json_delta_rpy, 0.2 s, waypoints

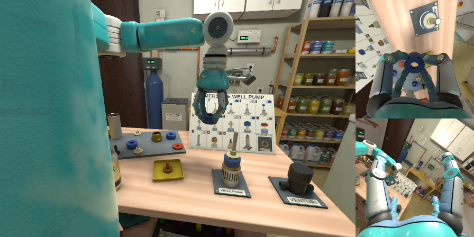R 370 14 599, 31 95 -7, 91 -32 -25, 126, tips 0 -73 123, 72 0 123, 0 72 123, -72 0 123. L 410 385 180, 0 2 -100, -15 -99 -2, 37, tips 0 25 123, 26 0 123, 0 -26 123, -24 0 123. Base. Head 60 19. Camera 124 80 311, 48 82 -33, 86 -51 0

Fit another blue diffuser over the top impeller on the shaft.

{"right": {"position": {"x": 0.0, "y": 0.1, "z": 0.0}}, "left": {"position": {"x": 0.6, "y": -46.1, "z": 6.6}, "rotation": {"roll": -0.3, "pitch": -0.4, "yaw": 1.0}, "grip": 0.18, "thumb": {"thumb_x": 0.0, "thumb_y": -11.2, "thumb_z": -4.5}, "index": {"index_x": -16.0, "index_y": 0.0, "index_z": -6.2}, "middle": {"middle_x": 0.0, "middle_y": 15.8, "middle_z": -6.1}, "ring": {"ring_x": 15.8, "ring_y": 0.0, "ring_z": -6.6}}}
